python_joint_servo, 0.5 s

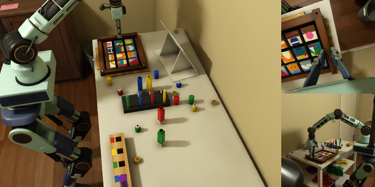R joints -24 58 38 77 -38 58 -111, 444 429 854, 0 0 -100, 0 100 0, 23. Torso joints 357. Base. Camera 385 -901 1730, 8 68 -73, 99 -17 -4
arm.servo_j([-0.412, 1.014, 0.665, 1.350, -0.668, 1.007, -1.935])
arm.gripper.move(0.023)
torso.move(0.357)
base.move(0.000, 0.000, 0.000)

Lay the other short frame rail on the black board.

arm.servo_j([-0.416, 1.027, 0.659, 1.348, -0.673, 0.997, -1.933])
arm.gripper.move(0.011)
